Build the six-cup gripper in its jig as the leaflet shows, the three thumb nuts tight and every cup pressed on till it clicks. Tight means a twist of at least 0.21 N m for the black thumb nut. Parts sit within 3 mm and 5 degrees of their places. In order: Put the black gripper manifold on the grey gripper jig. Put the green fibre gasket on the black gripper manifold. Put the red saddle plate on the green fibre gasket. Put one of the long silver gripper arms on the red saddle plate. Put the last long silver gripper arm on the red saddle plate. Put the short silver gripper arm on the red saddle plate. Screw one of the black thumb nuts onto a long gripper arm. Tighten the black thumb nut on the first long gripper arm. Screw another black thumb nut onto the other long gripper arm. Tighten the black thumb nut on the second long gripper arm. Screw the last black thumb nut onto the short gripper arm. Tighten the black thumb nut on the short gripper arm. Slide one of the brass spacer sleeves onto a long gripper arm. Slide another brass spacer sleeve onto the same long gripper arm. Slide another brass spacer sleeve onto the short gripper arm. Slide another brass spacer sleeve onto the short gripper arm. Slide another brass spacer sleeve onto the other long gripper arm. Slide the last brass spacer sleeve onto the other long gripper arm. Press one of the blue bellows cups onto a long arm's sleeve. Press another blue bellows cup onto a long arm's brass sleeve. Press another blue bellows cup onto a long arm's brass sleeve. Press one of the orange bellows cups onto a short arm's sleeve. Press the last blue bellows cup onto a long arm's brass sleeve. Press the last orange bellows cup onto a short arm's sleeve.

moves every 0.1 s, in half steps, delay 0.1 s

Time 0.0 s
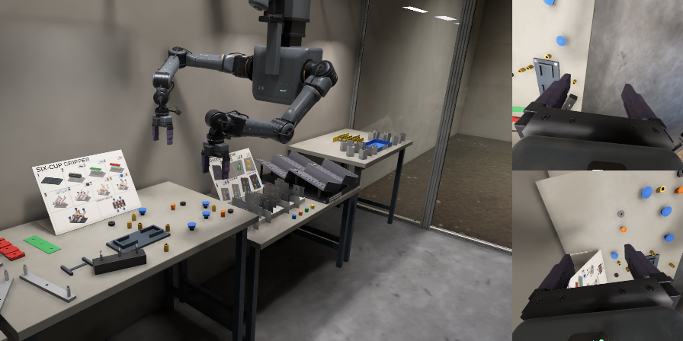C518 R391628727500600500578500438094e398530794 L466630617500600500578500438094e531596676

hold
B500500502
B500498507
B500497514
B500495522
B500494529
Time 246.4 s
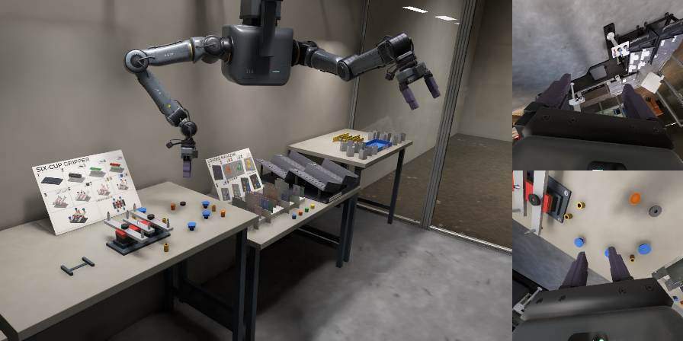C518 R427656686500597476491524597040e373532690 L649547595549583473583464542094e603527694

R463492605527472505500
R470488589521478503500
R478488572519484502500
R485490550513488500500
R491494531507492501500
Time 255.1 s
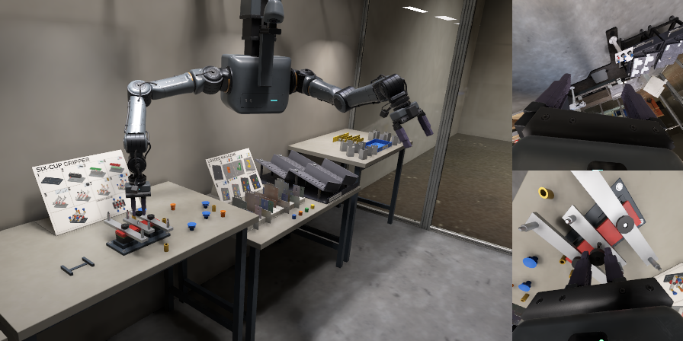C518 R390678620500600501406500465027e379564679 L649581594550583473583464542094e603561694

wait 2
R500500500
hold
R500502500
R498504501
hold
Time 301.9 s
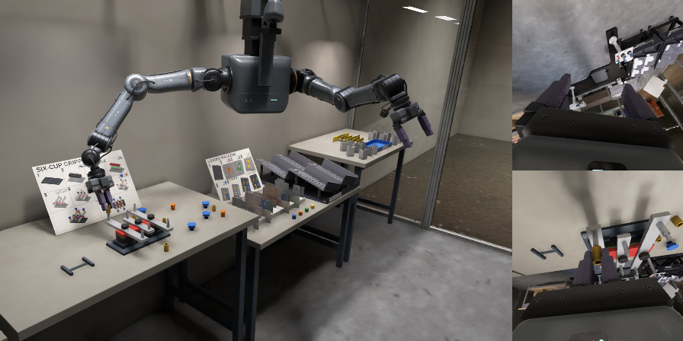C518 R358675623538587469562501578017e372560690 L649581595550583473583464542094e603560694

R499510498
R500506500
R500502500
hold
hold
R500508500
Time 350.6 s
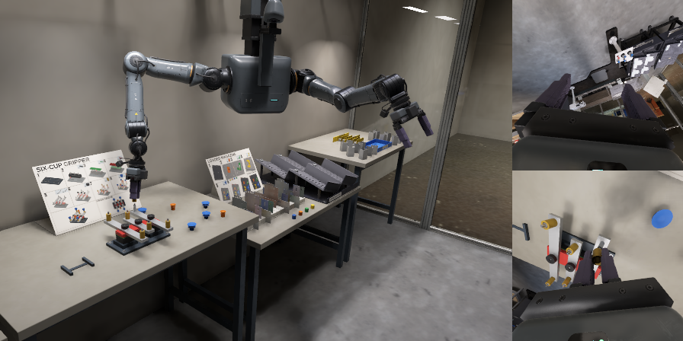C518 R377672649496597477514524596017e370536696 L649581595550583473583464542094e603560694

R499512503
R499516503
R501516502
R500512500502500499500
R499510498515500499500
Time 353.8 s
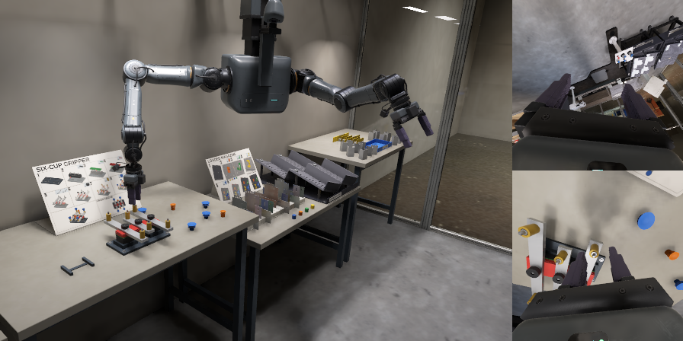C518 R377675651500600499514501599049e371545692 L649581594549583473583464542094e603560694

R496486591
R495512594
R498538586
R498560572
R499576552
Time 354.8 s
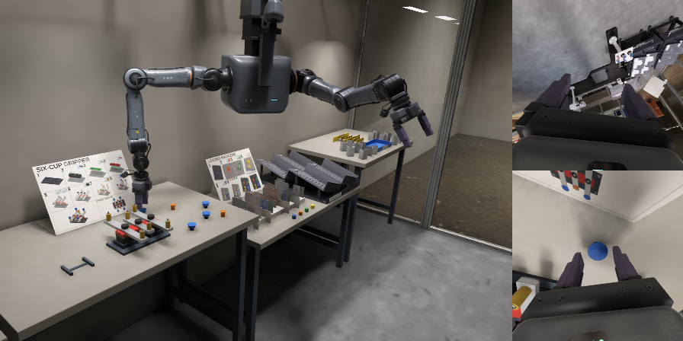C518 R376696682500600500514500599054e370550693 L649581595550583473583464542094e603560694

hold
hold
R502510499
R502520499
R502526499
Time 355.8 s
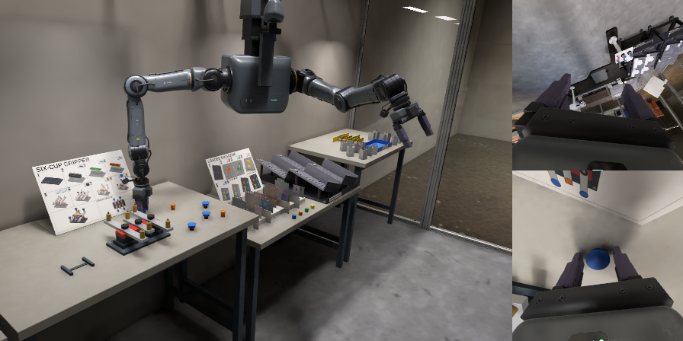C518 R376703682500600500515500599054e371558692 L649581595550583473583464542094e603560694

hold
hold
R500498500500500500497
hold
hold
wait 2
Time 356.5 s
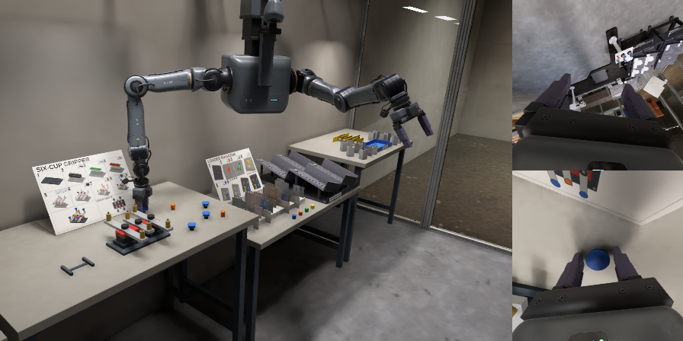C518 R376703682500600500515500599051e371558692 L649581595550583473583464542094e603560694

R500500500500500500497
hold
R500500500500500500497
hold
R500500500500500500497
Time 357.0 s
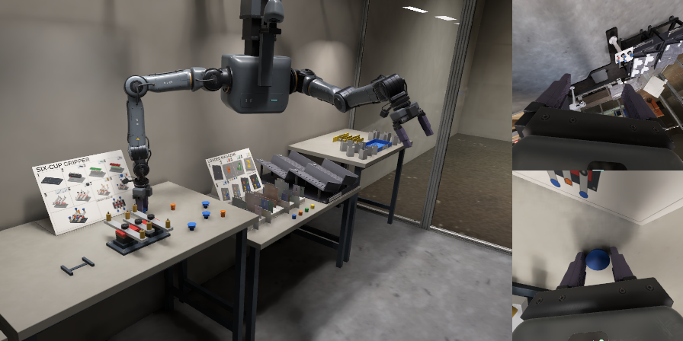C518 R376703682500600500515500599045e371558692 L649581595550583473583464542094e603560694

hold
R500500500500500500497
hold
R500502500500500500497
hold
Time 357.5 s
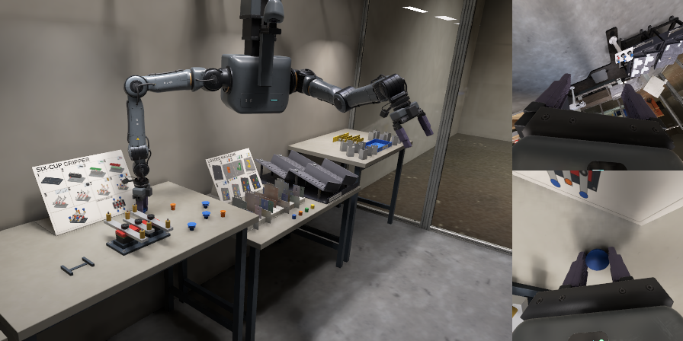C518 R376703682500600500515500599040e371558692 L649581595550583473583464542094e603560694

R500500500
R500500500500500500497
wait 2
R500500500500500500497
hold
R500482496
R496450488
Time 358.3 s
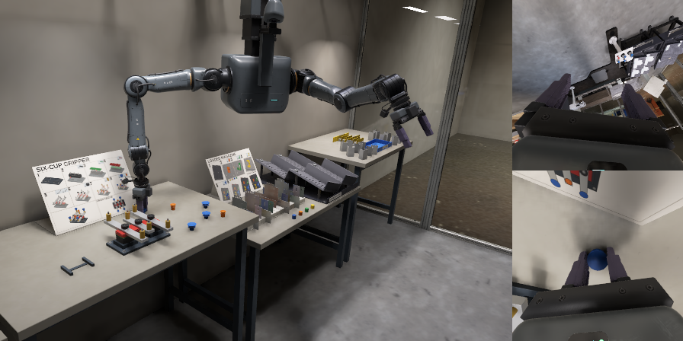C518 R376703682500600500515500599034e371558692 L649581595550583473583464542094e603560694

R489428470500500500497
R484426445
R480436428
R473448415
R470458408
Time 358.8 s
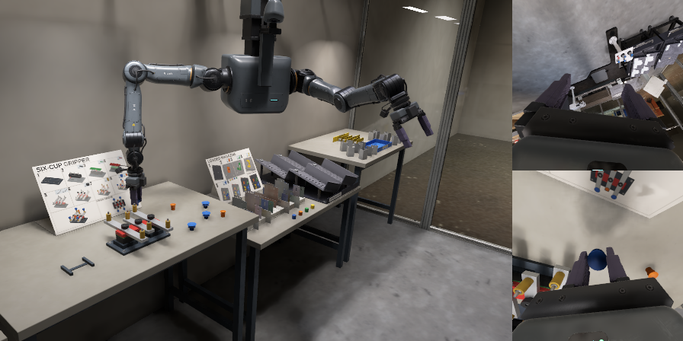C518 R371684665500600500515500599033e370543694 L649581595550583473583464542094e603561694

R470466403
R472470402
R472472404
R471472405
R469472406501498502500
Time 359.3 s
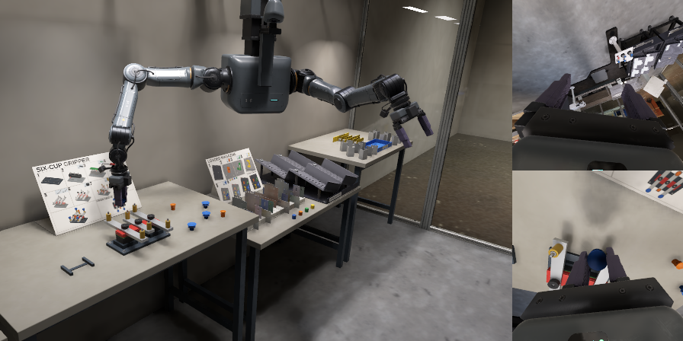C518 R364676641500600500515500599033e371548691 L649581595550583473583464542094e603560694

R474480417
R480496434500500500500
R488506459
R496506482
hold
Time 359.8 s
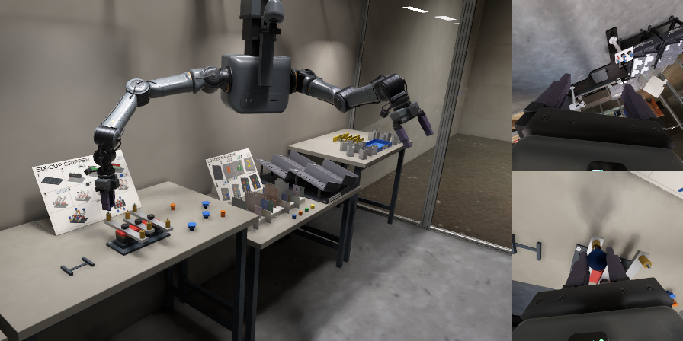C518 R358673624501600500515500599033e375563684 L649581595550583473583464542094e603561694

hold
hold
R497504499500494500500
R497506499500484500500
R500506500500460500500
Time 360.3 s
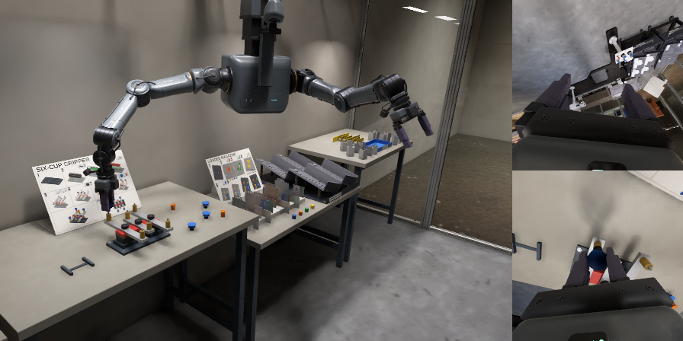C518 R358674623500600500511500599033e376564683 L649581595550583473583464542094e603560694

R498506501501434502500
R498506501501420502500
R500506500500416500500
R500506500500426500500
R501508502500444500500
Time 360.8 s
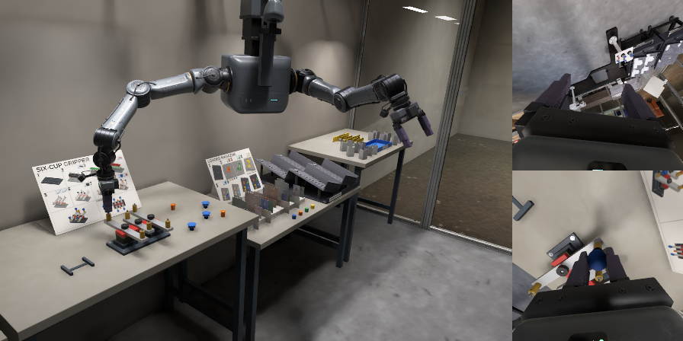C518 R358675623500600500448499585033e376565683 L649581594550583473583464542094e603560694

R501506502500468500500
hold
hold
hold
R500504500500502500490
R500506500501502497490
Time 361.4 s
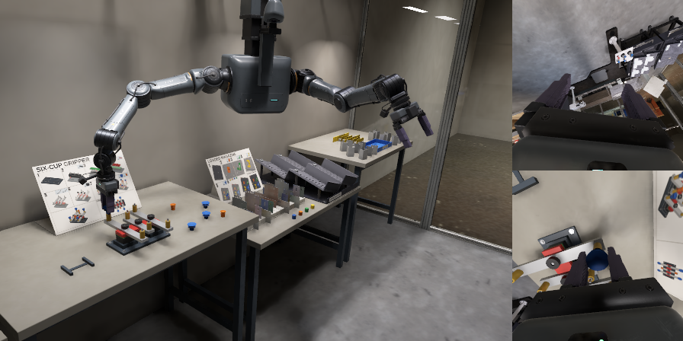C518 R358676623499600500432499573038e377565683 L649581595550583473583464542094e603560694

R500508500501500497490
R502510499
R503512501
R504514498
hold
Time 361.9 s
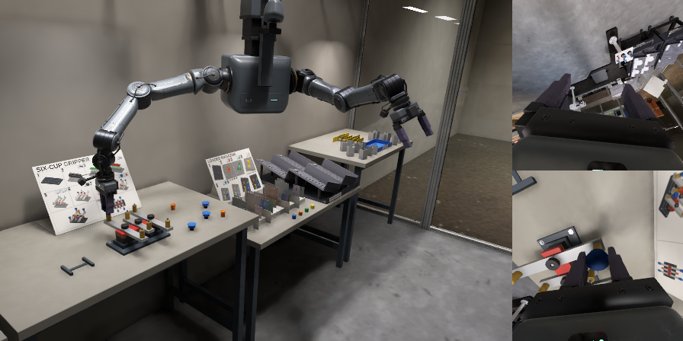C518 R357677624500600501432500573038e377567682 L649581594549583473583464542094e603560694

R505508497
R504500498
R504494498
R502494499500500500500
R498498501
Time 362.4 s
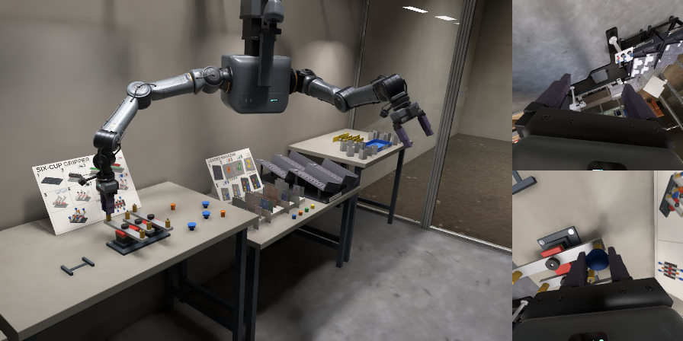C518 R358676623500600501432500573039e377566682 L649581595550583473583464542094e603561694

hold
hold
R498498501500500500511
hold
hold
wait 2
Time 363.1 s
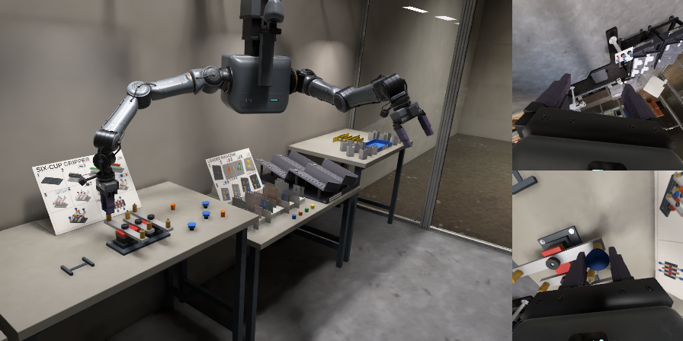C518 R358676624500600500432500573048e377566682 L649581595550583473583464542094e603560694

hold
hold
hold
R513468503500500500504
R528442506
R553452516500502500500
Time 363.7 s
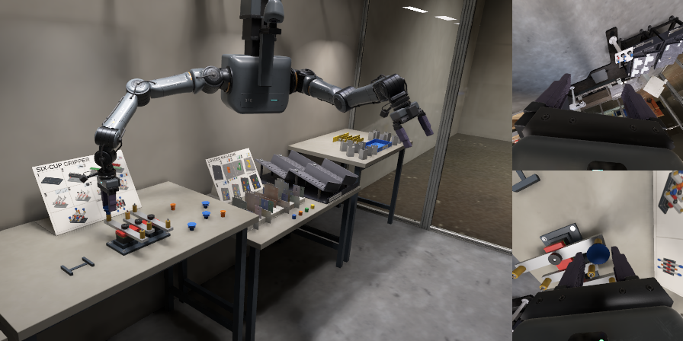C518 R361670624500600500432500573050e374560685 L649581595550583473583464542094e603560694

R585482527500504500500
R598512531500504500500
R596528531500504500500
R595534529502504499500
R596536526500504500500
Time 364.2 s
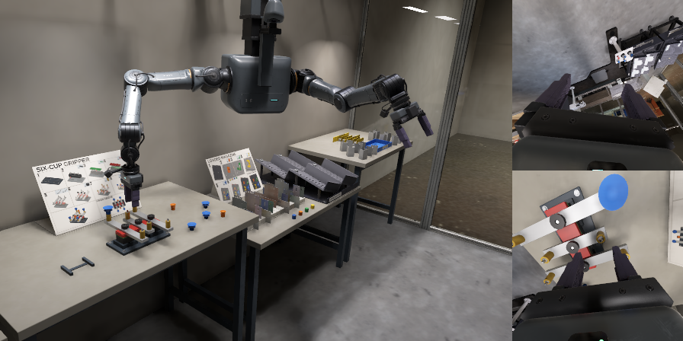C518 R383671631500600500435500576054e372554688 L649581595550583473583464542094e603560694

R597538528500504500500
R594538531500504500500
R593538530499504498500e515536481
R595538529e520538477
R596536526500502500500
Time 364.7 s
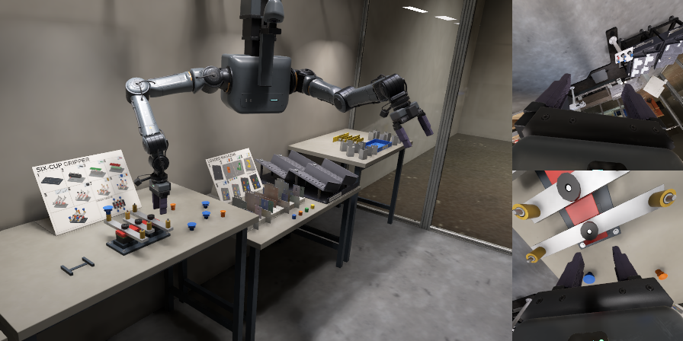C518 R409682639500600500438500578054e375562685 L649581595550583473583464542094e603560694

R595538529500504500500
R593540530500504500500
R585538527500504500500
R569538522
R547536514500502500500
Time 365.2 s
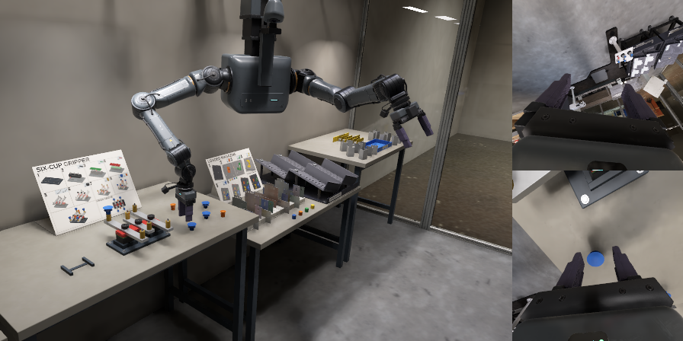C518 R436693648500600500440500580054e384579678 L649581595550583473583464542094e603560694

R523522506
R505508502
hold
R500500500
hold
R500508500
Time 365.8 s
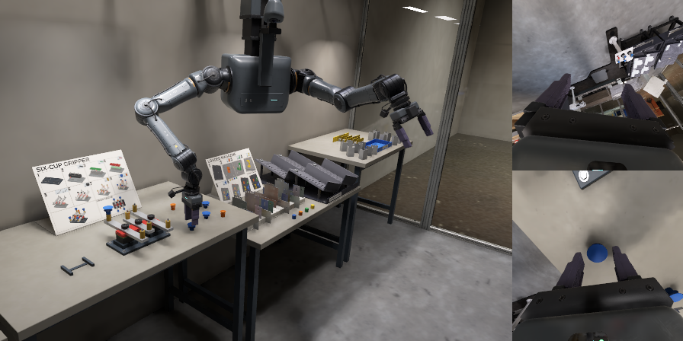C518 R439697648500600500441500580054e386582677 L649581595550583473583464542094e603560694

R499520498
R500526500
R500524500
R500520500
R500514500
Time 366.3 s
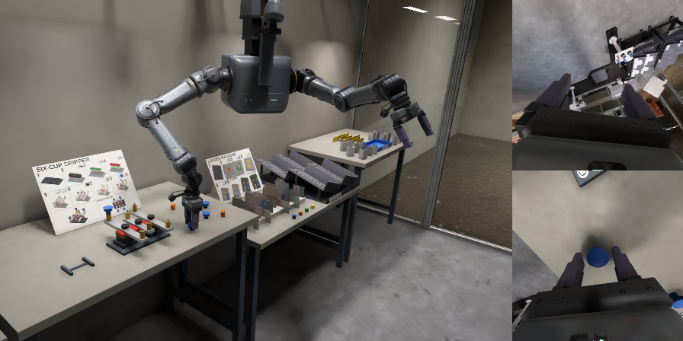C518 R439702648500600500441500580054e388586677 L649581595550583473583464542094e603560694

hold
hold
hold
R500500500500500500497
hold
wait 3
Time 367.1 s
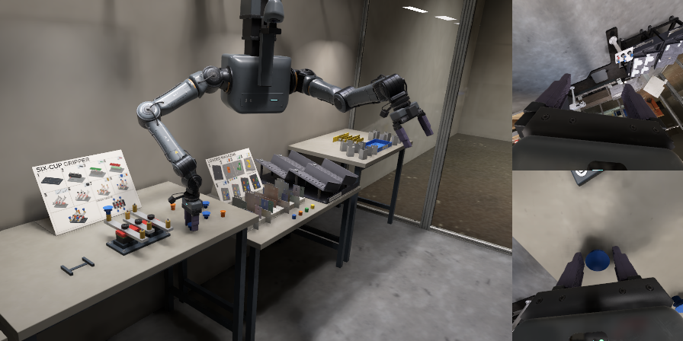C518 R439703648500600500441500580051e388586677 L649581595550583473583464542094e603560694

R500500500500500500497
hold
R500500500500500500497
hold
R500500500500500500497
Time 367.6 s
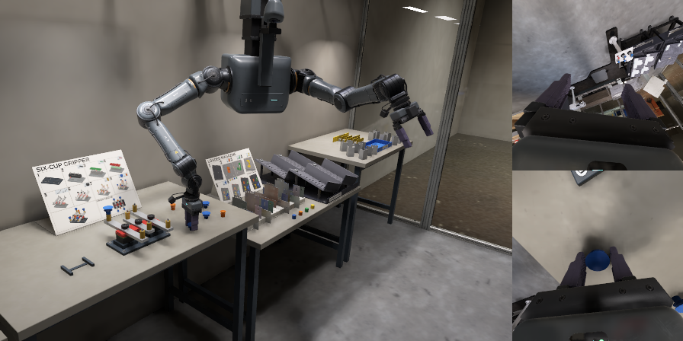C518 R439703648500600500441500580045e388586677 L649581595550583473583464542094e603560694

hold
R500500500500500500497
hold
R500500500500500500497
hold
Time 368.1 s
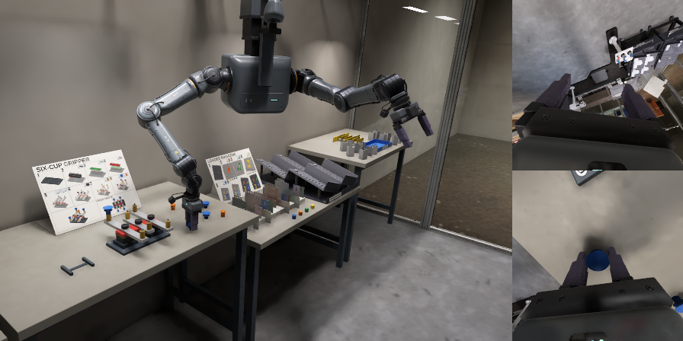C518 R439703648500600500441500580039e388586677 L649581595550583473583464542094e603560694

hold
R500500500500500500497
hold
hold
R500500500500500500497
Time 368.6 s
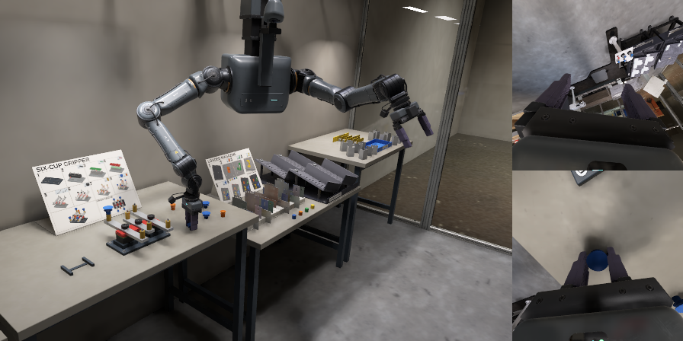C518 R439703648500600500441500581035e388586677 L649581595550583473583464542094e603560694

hold
R500482500
R499448498
R493422490500500500497
R488410479
R479412466
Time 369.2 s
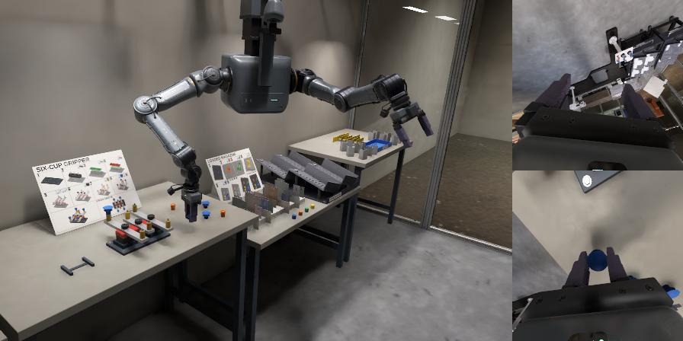C518 R438691647500600500441500580034e385580677 L649581595550583473583464542094e603560694

R469420451
R460434437
R453448427
R449462420500500500497
R448472419
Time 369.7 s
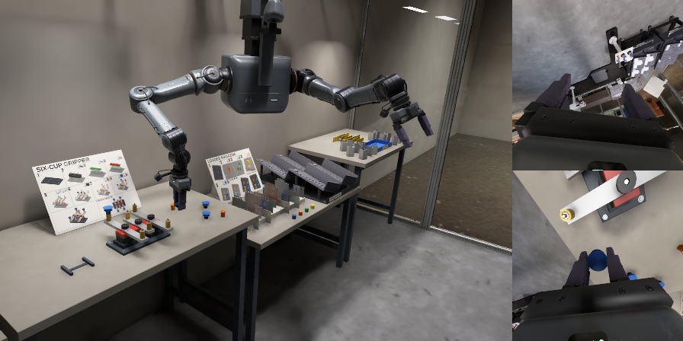C518 R427672631500600500441500580033e381570677 L649581595550583473583464542094e603560694

R446482418
R446488413
R446490413
R445490416
R445494416
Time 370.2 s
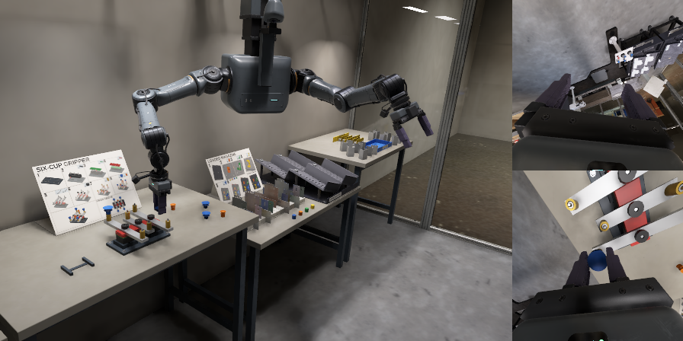C518 R412667607500600500441500580032e386571671 L649581595550583473583464542094e603560694

R447502417
R458516434
R472534458
R485536479
R494520492
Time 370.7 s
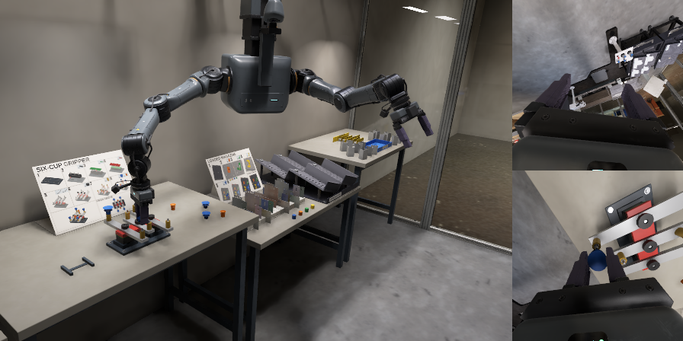C518 R401672590501600500441500580032e402576658 L649581595550583473583464542094e603560694

hold
hold
hold
hold
R502504499500506500500
R503508501500516500500
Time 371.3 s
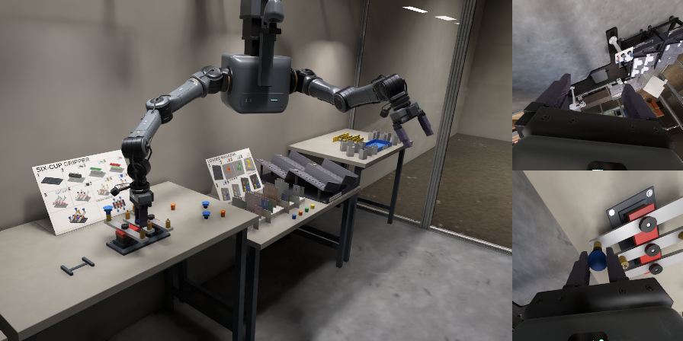C518 R401673589500600500441500580032e404577657 L649581595550583473583464542094e603560694

R503510501500540500500
R500508500500566500500
R500504500498582501500
R501506502498586501500
R503508501500574500500
